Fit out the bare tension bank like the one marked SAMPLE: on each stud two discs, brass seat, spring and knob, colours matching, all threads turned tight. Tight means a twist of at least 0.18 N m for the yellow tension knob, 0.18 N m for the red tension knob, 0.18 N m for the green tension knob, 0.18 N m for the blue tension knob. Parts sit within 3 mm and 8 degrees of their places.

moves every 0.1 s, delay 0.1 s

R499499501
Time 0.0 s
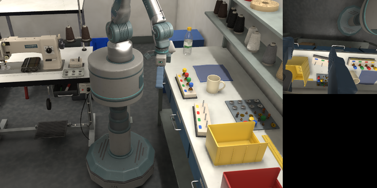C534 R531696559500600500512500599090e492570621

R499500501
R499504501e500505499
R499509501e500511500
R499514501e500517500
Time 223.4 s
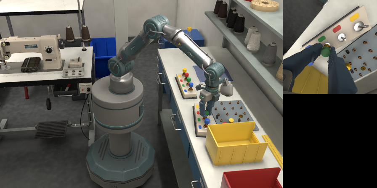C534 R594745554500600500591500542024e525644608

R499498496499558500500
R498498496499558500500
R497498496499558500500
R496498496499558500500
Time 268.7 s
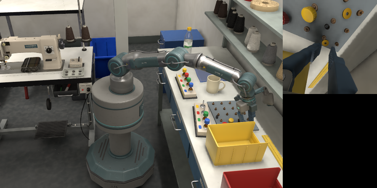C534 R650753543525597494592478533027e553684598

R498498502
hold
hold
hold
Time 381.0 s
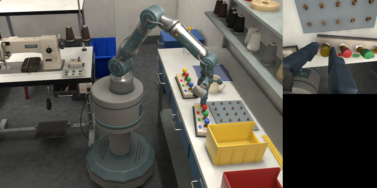C534 R593745579500600500471500404034e520635622

hold
hold
R501499499500484500500
R503499498500467500500
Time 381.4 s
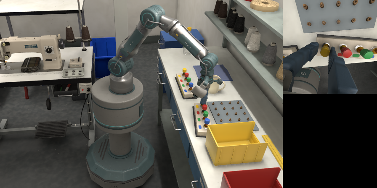C534 R593745579500600500479500402034e521636622

R505499499500453500500
R506498501500445500500
R506499504500441501500
R506499506500440500500
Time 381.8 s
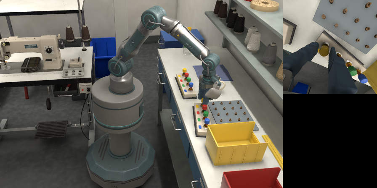C534 R596745579500600500552500415034e522637621

R505499507500439500500
R503498508500439500500
R501498509500440500500
R500498509500440500500
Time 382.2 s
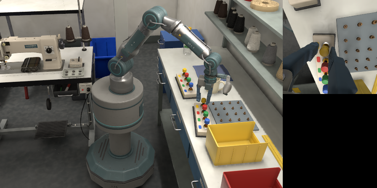C534 R597745582500600500599500486034e523637623

R498499508501440500500
R497499508501440500500
R495499508500440500500
R494498507500440500500
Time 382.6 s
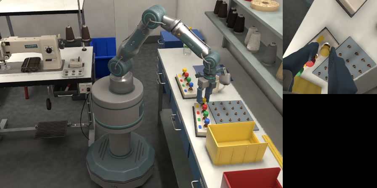C534 R596745585500600500574500567034e522636624

R493498505500440501500
R492499503500440501500
R491499502500440501500
R491498500501440500500
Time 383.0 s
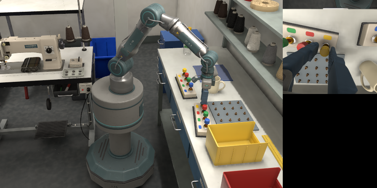C534 R593745586500600499496501600034e520634625

R491498499501440500500
R492499497500440501500
R494499496500440501500
R495499494500440501500
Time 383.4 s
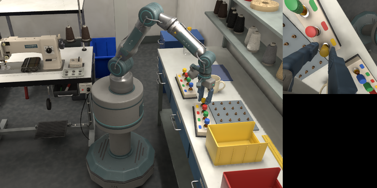C534 R591745585500600500421500561034e518633625

R496499493500440500500
R497498493500440500500
R500498493500440500500
R502498494500441500480
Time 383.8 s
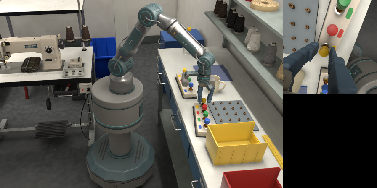C534 R590745581500600500402500478034e518634623

R503499496500448500500
R504499499499459500500
R503499500499476500500
hold
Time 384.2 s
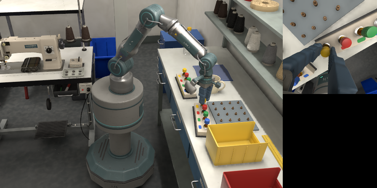C534 R592745580500600500432500427024e519635623

hold
hold
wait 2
R497498502500516500500
R496498503500533500500
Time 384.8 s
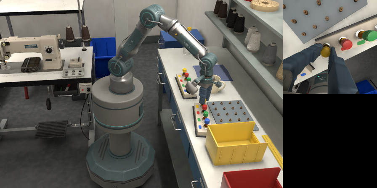C534 R592745580500600500427500432023e519635623

R496498505500548500500
R497498506500556500500
R498498507500560499500
R499498507499560499500
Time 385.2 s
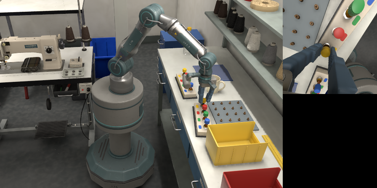C534 R591745582500600500400500501023e519634624

R501498507499560499500
R502498506500560499500
R504498505500560499500
R504498504500560499500
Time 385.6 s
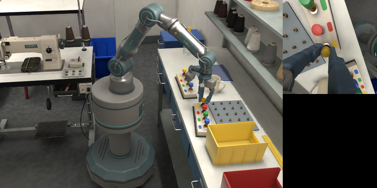C534 R592745585499600500437500577023e519634625

R505498503500561499500
R506498502499561499500
R506498500499560499500
R506498499499560499500
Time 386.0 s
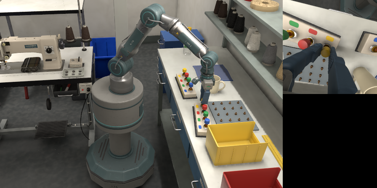C534 R594745585499600501519500598023e521635624

R505498497499560499500
R505498496498560499500
R503498495498560499500
R502498494498560499500
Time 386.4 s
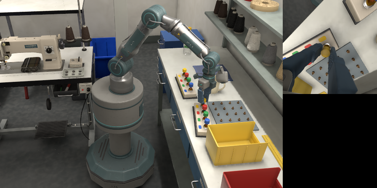C534 R596745584500600501588500548023e522636623

R501498494498560500500
R499498493498560500500
R498498493499560500500
R496498494499560500500
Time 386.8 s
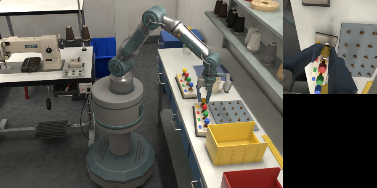C534 R596745582500600501593500463023e523637622

R495498495498560500500
R494498495498560500500
R493498497499560500500
R493498498499559500510
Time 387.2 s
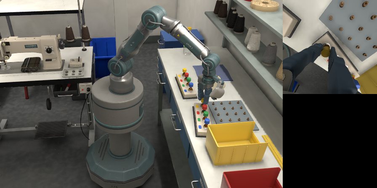C534 R595745580501600501531501405023e522636622

R493498499499552500500
R494499501499541501500
R497499502499524501500
hold
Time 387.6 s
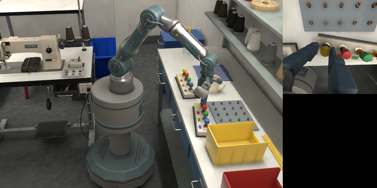C534 R593745579500600500472500404033e521636622

R499498501
hold
hold
hold
R501499499500484500500
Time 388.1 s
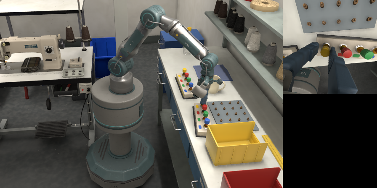C534 R593745579500600500472500404033e521636622

R503499497500467500500
R505499498500453500500
R506499501500445500500
R506499504500441500500
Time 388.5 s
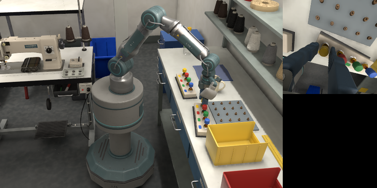C534 R595745578500600500533500405033e522637621

R506498506500440500500
R504498507500440500500
R503499508500440500500
R501499509500440500500
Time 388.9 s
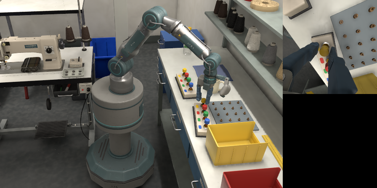C534 R597745581500600500593500464033e523637622

R500498509501439500500
R499498509501439500500
R497499508500440500500
R495499508500440500500
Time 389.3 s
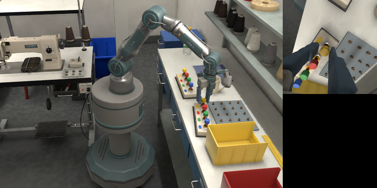C534 R597745584500600500587500550033e522636624

R494498507500440501500
R493498505500440501500
R492499504500440500500
R490499502501440500500
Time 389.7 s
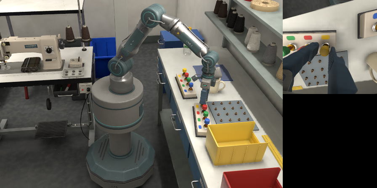C534 R594745586500600499517501598033e520634625

R491499500501440501500
R492499498500440501500
R493498497500440501500
R493498496500440500500
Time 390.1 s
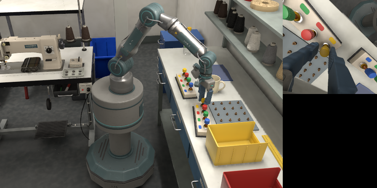C534 R591745585500600500436500577033e519634625

R494498494500440500500
R496499493500440500500
R498499493500440501500
R500499493500440501500
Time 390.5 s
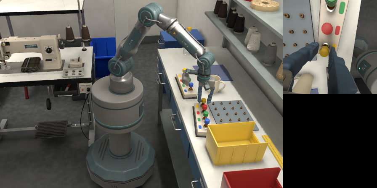C534 R590745582500600500400500500033e518634624

R501498494500441500481
R503498496500448500500
R504499498499459500500
R503499500499476500500
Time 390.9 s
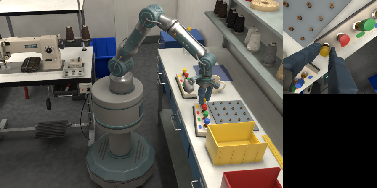C534 R591745580500600500427500432025e519635623

hold
hold
hold
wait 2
R498499502500516500500
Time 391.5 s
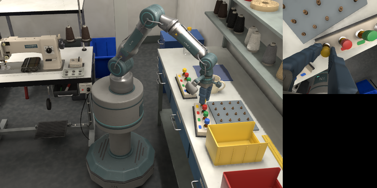C534 R592745580500600500432500426025e520635623

R497499504500533500500
R497499505500547499500
R497499506500555499500
R498499507500559499500
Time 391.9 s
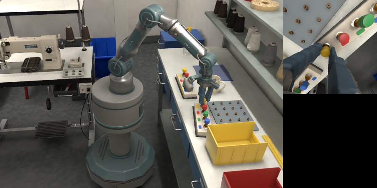C534 R591745581500600500405500469025e519634623

R500499507500560499500
R501499507500560499500
R503499506499560499500
R504499505499561499500
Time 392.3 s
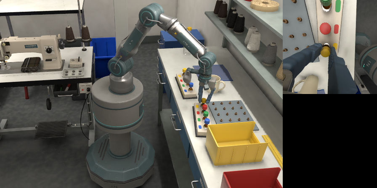C534 R591745584499600500415499553025e519634624

R505499504499561499500
R506499503499560499500
R506499501499560499500
R506499500499560499500
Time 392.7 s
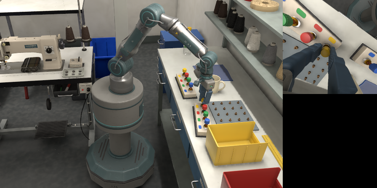C534 R593745585499600501487499599025e520635624

R506499498498560499500
R505499497498560499500
R505499495498560499500
R503499494498560500500
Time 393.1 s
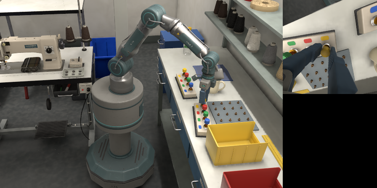C534 R596745585500600501568499574025e522636624

R502499494498560500500
R500499493498560500500
R499499493498560500500
R497499493498560500500
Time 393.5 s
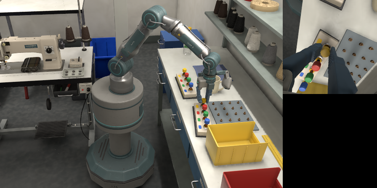C534 R597745582501600501600500495025e523637623

R496499494499560500500
R495499495499560500500
R494499496499560501500
R493499497499560501500
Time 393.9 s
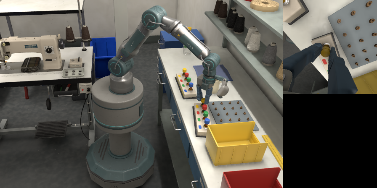C534 R596745580501600501560500420025e522636622

R492499498499559500510
R493499500499552500509
R494499501499541501500
R496498501500524501500
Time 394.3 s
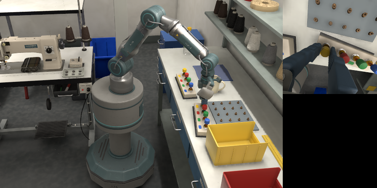C534 R593745579501600500485500401035e521636622

R498498501500509500500
hold
hold
hold
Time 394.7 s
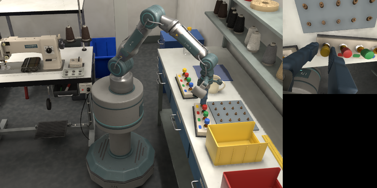C534 R593745579500600500471500404034e520636622

hold
R501499499500484500500
R503499497500467500500
R505499498500453500500
R506498501500445500500
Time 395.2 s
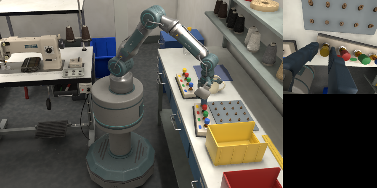C534 R594745578500600500502500400034e521636621

R507499505500440500500
R506499506500439500500
R505499507500440500500
R503498508500440500500
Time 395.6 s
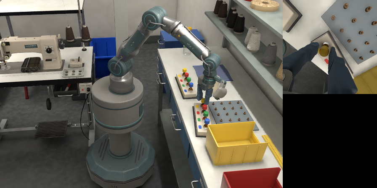C534 R597745580500600500577500437034e523637622

R501498509500440500500
R500498509500440500500
R498498508500440500500
R497499508500440500500
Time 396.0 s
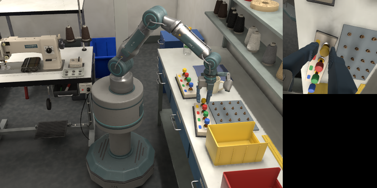C534 R597745583500600500598500519034e523636623

R495499508501440500500
R494499507501440501500
R493498505500440501500
R492498504500440500500
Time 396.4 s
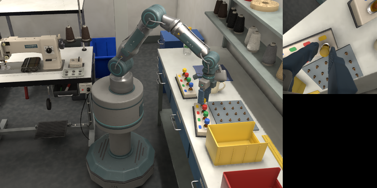C534 R596745586500600500549500587034e521635625

R491499502501440500500
R491499500501440501500
R492499498500440501500
R492498497500440500500
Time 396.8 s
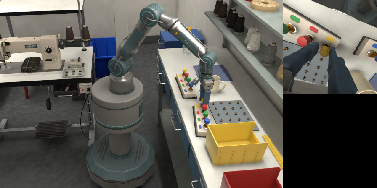C534 R592745586500600500464500593034e519634625

R493498495500440500500
R494498494500440500500
R496499494500440501500
R498499493500440501500
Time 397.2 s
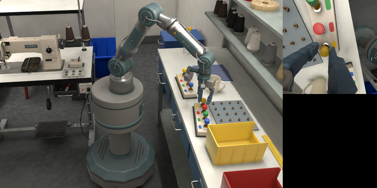C534 R590745583500600500405500532034e518634624

R500499493500439500500
R501499493500441500481
R503498496500448500500
R504499499499459500500
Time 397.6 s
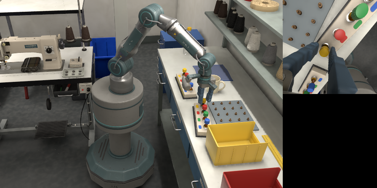C534 R590745580500600500414500449029e519635623

R501498499499476500500
R500498500
R499498501500499500500
hold
